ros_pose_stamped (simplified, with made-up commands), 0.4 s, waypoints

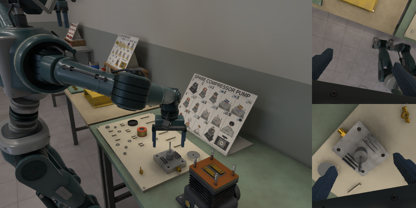R 406 -383 95, -1 0 -100, -81 58 1, 104. L 283 395 512, 0 0 -100, 0 -100 0, 110. Base. Camera -95 -960 605, 55 73 -40, 80 -60 0
right_pose: {position: {x: 0.4058, y: -0.3829, z: 0.0952}, orientation: {x: 0.456, y: -0.890, z: -0.003, w: 0.004}}
right_gripper: {position: 0.1036}
left_pose: {position: {x: 0.2827, y: 0.3955, z: 0.5117}, orientation: {x: -1.000, y: -0.001, z: -0.001, w: 0.000}}
left_gripper: {position: 0.1100}
base: {forward: 0.0000, left: 0.0000, turn_left: 0.000}

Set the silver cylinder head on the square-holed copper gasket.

right_pose: {position: {x: 0.4060, y: -0.3841, z: 0.0925}, orientation: {x: 0.457, y: -0.889, z: -0.004, w: 0.003}}
right_gripper: {position: 0.0636}
left_pose: {position: {x: 0.2827, y: 0.3955, z: 0.5119}, orientation: {x: -1.000, y: 0.000, z: -0.001, w: 0.000}}
base: {forward: -0.0001, left: -0.0002, turn_left: 0.000}
